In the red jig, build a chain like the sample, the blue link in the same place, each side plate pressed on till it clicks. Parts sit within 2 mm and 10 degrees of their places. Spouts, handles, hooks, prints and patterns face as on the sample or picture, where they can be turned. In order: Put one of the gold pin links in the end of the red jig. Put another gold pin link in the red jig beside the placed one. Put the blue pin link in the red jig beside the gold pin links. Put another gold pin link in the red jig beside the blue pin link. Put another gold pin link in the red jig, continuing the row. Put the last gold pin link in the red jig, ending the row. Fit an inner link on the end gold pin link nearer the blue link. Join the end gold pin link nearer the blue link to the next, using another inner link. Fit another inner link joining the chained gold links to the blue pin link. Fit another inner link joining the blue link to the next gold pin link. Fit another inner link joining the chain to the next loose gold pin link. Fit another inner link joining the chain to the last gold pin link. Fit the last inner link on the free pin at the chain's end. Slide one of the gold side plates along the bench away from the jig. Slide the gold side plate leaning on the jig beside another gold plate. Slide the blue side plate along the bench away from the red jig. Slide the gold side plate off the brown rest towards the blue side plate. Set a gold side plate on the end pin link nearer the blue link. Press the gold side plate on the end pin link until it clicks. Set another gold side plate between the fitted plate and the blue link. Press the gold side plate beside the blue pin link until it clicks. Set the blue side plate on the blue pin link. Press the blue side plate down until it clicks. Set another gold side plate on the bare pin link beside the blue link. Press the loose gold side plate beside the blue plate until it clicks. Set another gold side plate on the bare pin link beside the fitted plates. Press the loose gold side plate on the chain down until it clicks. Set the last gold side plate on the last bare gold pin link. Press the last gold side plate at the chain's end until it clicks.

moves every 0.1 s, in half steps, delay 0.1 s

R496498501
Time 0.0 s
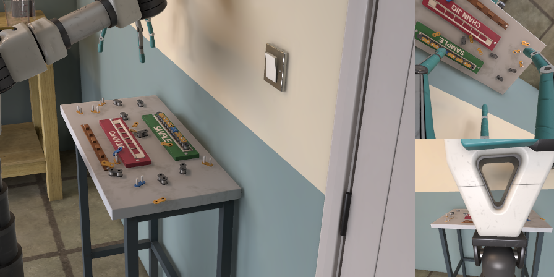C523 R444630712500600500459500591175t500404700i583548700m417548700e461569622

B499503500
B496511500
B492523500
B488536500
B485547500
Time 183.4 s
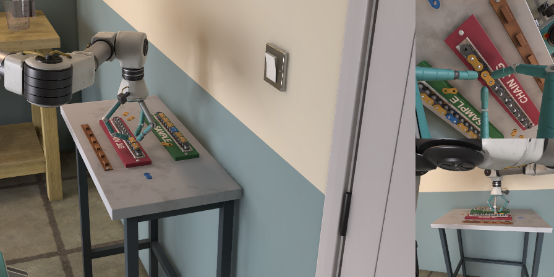C523 R451684658500600500429500570029t500479667i518510668m482510667e414608574

R525498520497476499500
R514500514
R502502506
R498508501
R497512499
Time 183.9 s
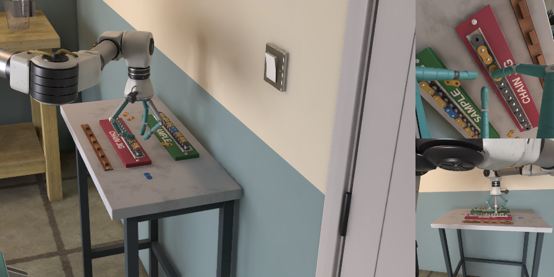C523 R455685660500600499422501562029t500479667i518510668m482510667e416608578

R498516501
R498518501e496504495
R498524501e496506495
R498526501i501501504e496506495
R500528500i501502506e499506498
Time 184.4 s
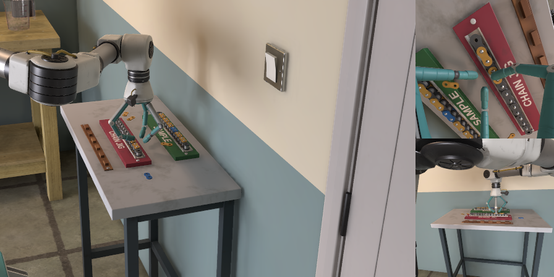C523 R454687660500600499422501562028t500479667i517509662m482510667e416609578

R501526502i501502508e499506498
Ri502503510e499506498
Ri502503512
Ri502504513
R500522500i502504514
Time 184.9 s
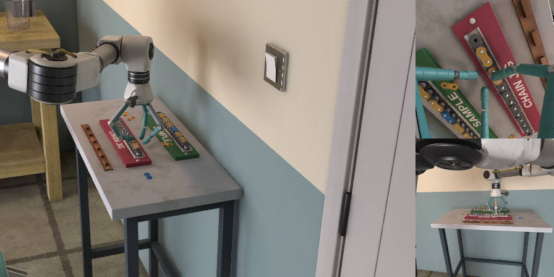C523 R454687660500600499422500562028t500479667i518509661m482510667e416608579

Ri502505515
Ri503505515
R500516500i503505515
R501502502
R503484492
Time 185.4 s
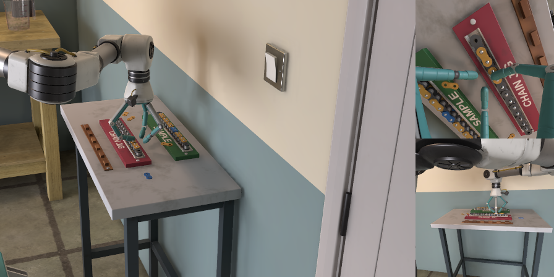C523 R454686660499600499422500562028t500479667i517509666m482510667e416608578

R506468476
R511460446501498497500
R518462411i504501503
R522470383i502498497
R526484371500496500500i499497492
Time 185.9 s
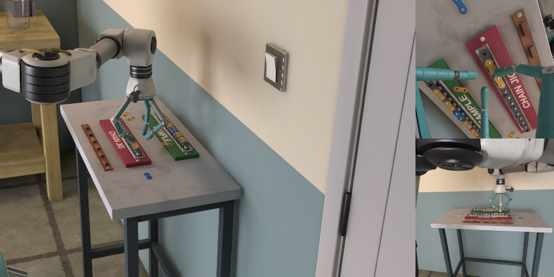C523 R457681651500600499421501561031t500479667i520514676m482510667e413606573

R528498370i498497492
R529510374
R525522391499498498500
R519536413499498498500
R512542444
